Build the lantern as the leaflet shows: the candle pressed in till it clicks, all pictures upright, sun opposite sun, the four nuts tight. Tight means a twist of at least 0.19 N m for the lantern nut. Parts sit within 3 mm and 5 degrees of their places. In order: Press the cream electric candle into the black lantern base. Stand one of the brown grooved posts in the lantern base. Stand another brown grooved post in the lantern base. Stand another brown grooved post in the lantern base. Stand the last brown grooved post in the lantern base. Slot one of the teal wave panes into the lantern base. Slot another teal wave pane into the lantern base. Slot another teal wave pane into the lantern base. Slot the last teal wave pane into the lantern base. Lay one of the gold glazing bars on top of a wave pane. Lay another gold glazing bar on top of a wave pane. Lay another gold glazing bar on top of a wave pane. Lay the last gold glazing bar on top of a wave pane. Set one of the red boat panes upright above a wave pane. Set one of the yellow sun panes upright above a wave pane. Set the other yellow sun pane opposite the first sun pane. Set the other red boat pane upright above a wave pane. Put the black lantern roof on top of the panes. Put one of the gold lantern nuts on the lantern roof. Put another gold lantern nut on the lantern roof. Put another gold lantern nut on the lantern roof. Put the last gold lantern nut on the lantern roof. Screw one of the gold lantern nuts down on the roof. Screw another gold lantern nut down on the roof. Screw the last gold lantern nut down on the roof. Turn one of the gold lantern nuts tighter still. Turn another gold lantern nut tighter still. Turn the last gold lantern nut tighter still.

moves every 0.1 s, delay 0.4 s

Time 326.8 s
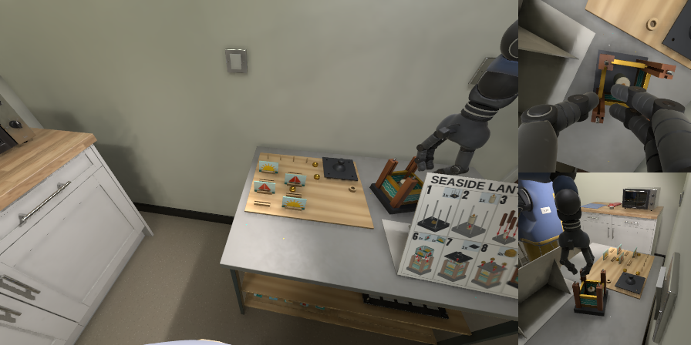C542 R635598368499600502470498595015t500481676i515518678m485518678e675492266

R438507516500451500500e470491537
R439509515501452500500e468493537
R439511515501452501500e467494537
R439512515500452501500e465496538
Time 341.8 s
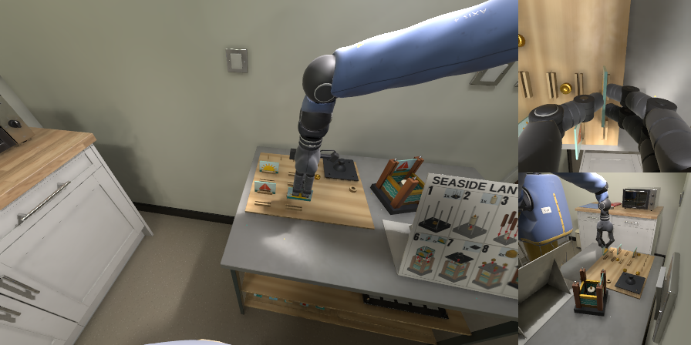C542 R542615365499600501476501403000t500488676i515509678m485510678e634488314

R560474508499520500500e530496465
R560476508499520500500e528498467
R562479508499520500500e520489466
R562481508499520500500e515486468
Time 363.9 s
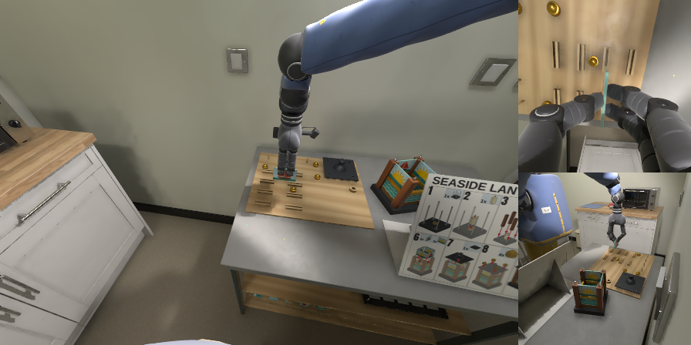C542 R532608380499600500488500401000t500489676i515510677m485509678e615476318

R561480491499495499500e533491465
R561481491499496499500e531492465
R561482491499496499500
R562483491499496499500e536509470
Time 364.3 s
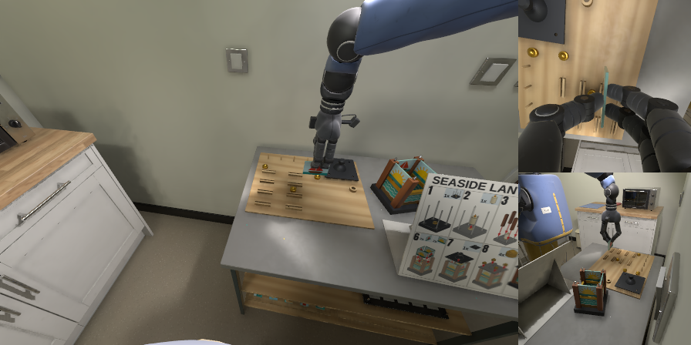C542 R558598377500600499494499400000t500489676i515510677m485509678e631470302

R563485491499496499500e536512471
R564487491499496499500e529507471
R563487491499495499500e521501471
R562491490499495499500e519502473
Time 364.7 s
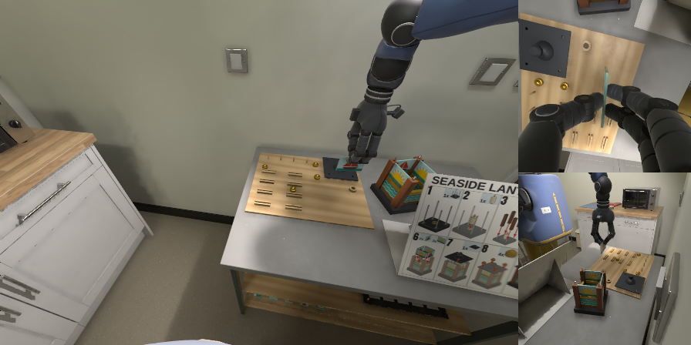C542 R584591373500600498501498400000t500489676i515510677m485509678e646469287

R562494491499496499500e517503476
R558500491499496499500e516506482
R550506493499497499500e514509487
R536511495499498498500e510509494
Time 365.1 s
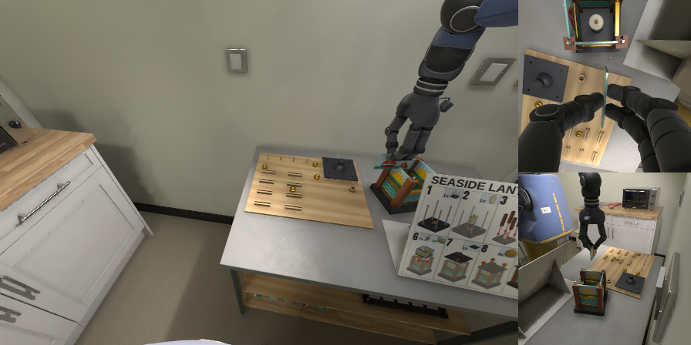C542 R611586369499600497507497400000t500489676i515510677m485509678e657470273

R519513497500499498500e506508500
R505509499e504506502
R500503499
hold
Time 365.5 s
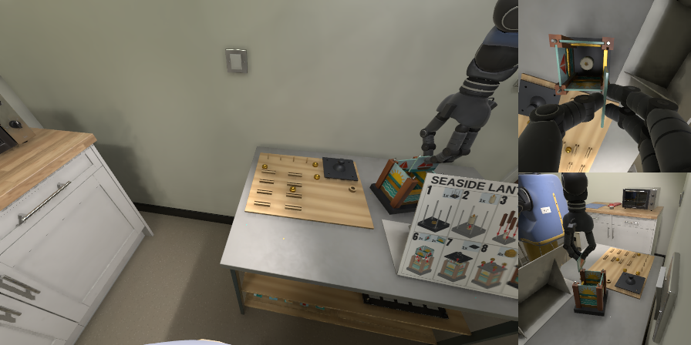C542 R634588366499600496512496401000t500489676i515510677m485509678e663473266

hold
hold
R499501500500498503500e509512498
R500503500501497506500e516520495
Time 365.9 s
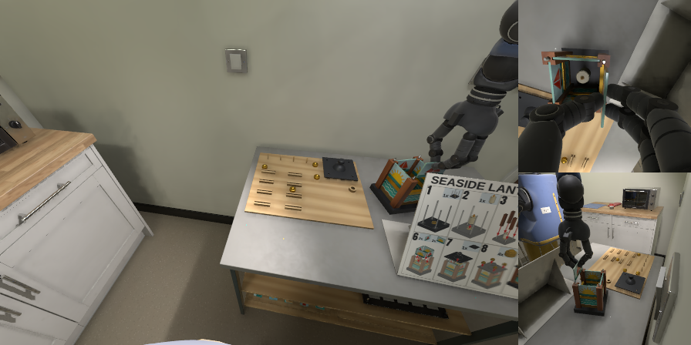C542 R637591365500600496513496401000t500489676i515510677m485509678e664474266

R502505500501498505500e516521496
R501503500e511516500
R500502500500500501500
R500500499500500500500
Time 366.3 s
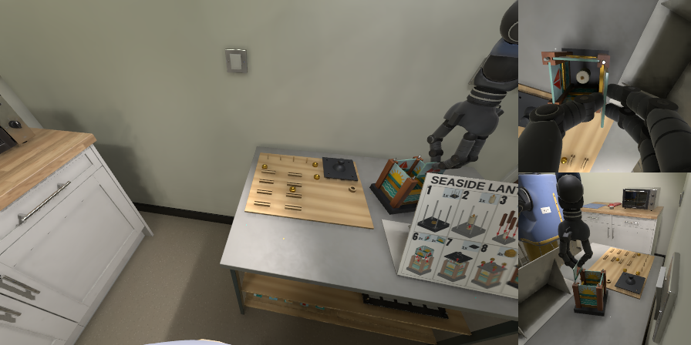C542 R638592365498600496515496401000t500489676i515510677m485509678e667478265

R499501499500500499500
R498501499500500497500
R496502499501500496500
R496502499501500496500
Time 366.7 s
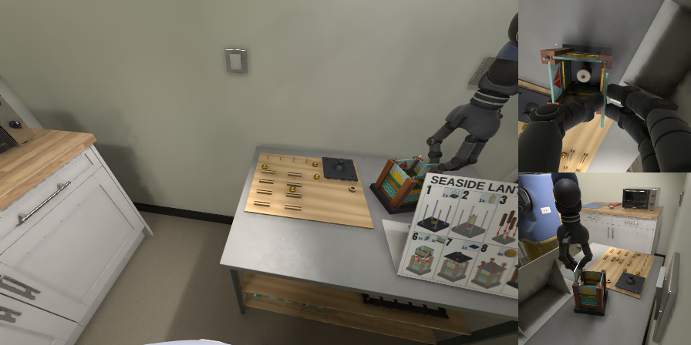C542 R638594366494600497516498401000t500489676i515510677m485509678e669482264

R497500499
hold
hold
R498503499
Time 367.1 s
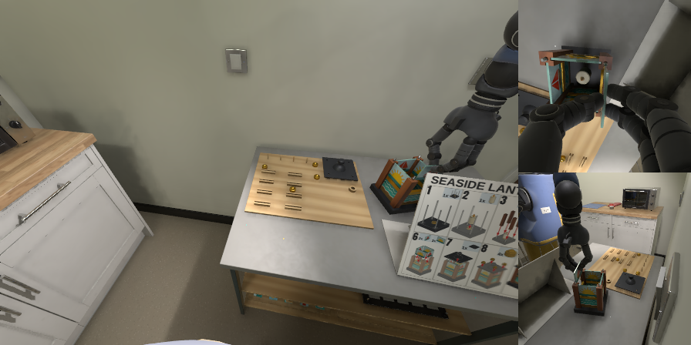C542 R638595365498600497516498401000t500489676i515510677m485509678e669481265

R498509499
R499518499i500490496m500491497
R499523499
R499522499500499501500
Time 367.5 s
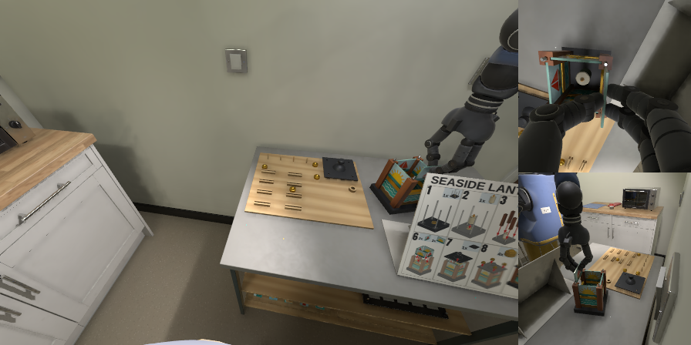C542 R638597365499600497516498401000t500489676i515510677m485509678e669481266

R499515499
R499510499500500500500e501505504
R498506499
R498502499
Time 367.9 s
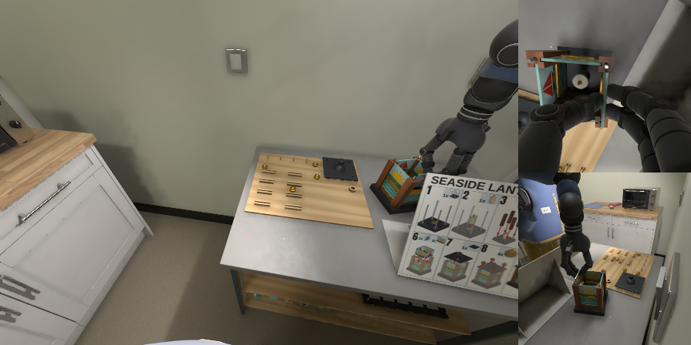C542 R638605365499600497516497401000t500489676i515510677m485510678e670486268

R499500499
hold
hold
hold
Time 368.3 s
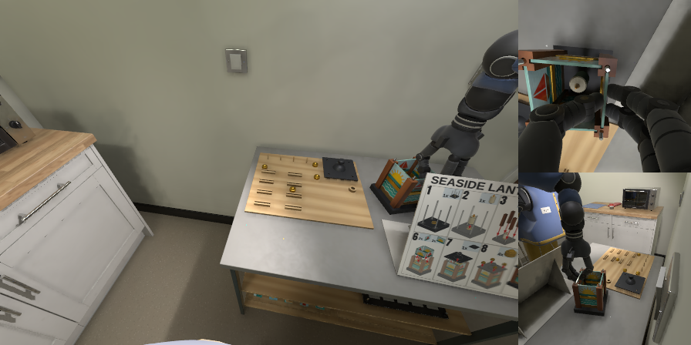C542 R638609365499600497516497401000t500489676i515510677m485510678e671487269

Rt500507497i500495498m500495498
Rt500499500i500499500m500499500
Rt500498500i500501500m500502500
Rt500498500i500503500m500503500
Rt500497500i500504500m500504500
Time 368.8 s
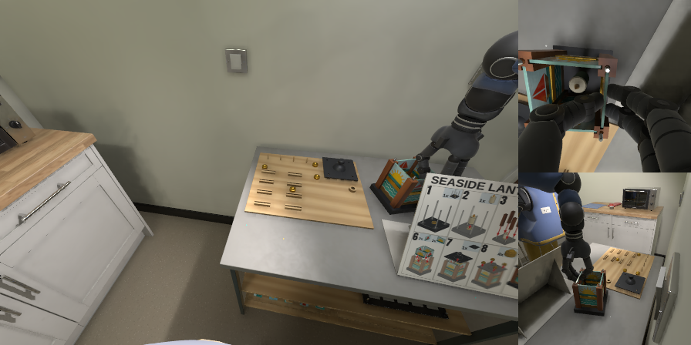C542 R638609365499600497516497401000t500488676i515510677m485510678e671487269

Rt500497500i500504500m500504500
Rm500504500
hold
Rt500499500i500501500
hold
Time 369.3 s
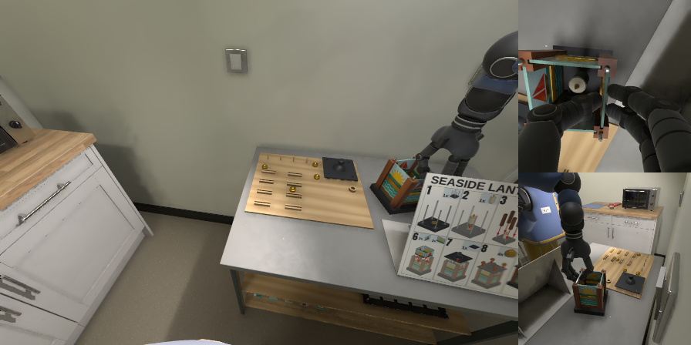C542 R638609365499600497516497401006t500485676i515514678m485513678e671487269

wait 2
R498492500t500492500i500509500m500508499
R498484501t500487500i500514500m500513499
R496472503t500488500i500512500m500512500
R491465507500502500500
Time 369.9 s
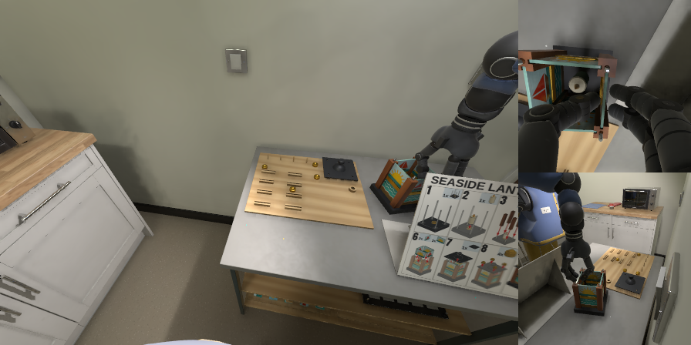C542 R638609365499600497516497401011t500482676i515516678m485516678e671487269

R480466520500504499500
R468474533500506499500e473487533
R459486544500508499500e468493544
R455496549501509499500e467500548
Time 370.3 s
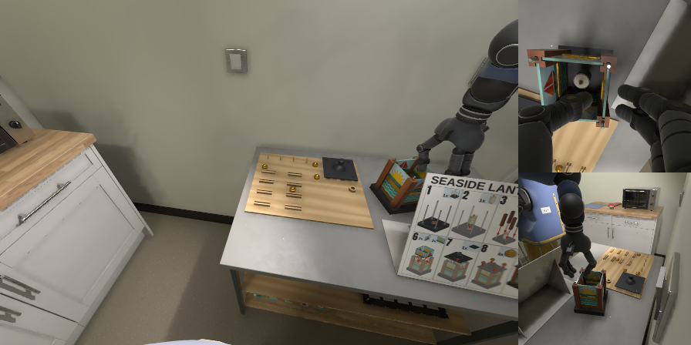C542 R636599367498600497515498401037t500470677i515529678m485529678e668483268

R455505549501509499500e468508550
R456511548502509500500e469513549
R457519546502509500500e470518548
R458525544502509500500e470523547
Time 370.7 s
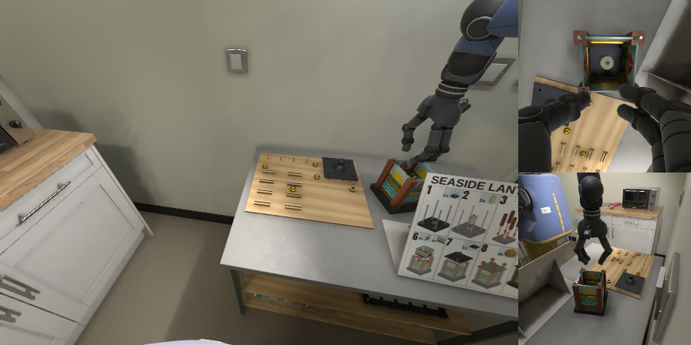C542 R621592384499600498505498400038t500469677i515530678m485529678e656479284

R460533542502508499500e472528545
R465539537502507499500e475532541
R474542527502505500500e483532532
R483541517502503500500
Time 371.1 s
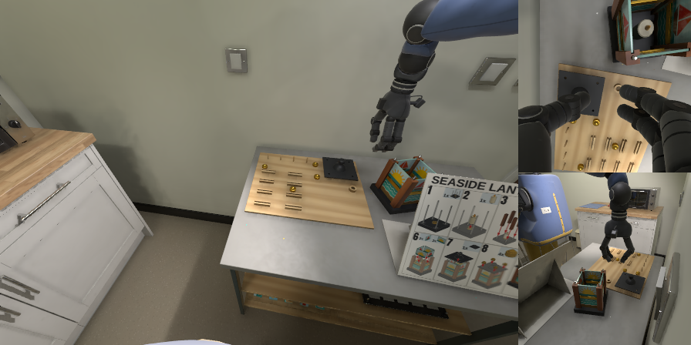C542 R602601406499600499490499401038t500469677i515530678m485529678e642485305

R492531507502502500500
R497520502
R499508500
hold
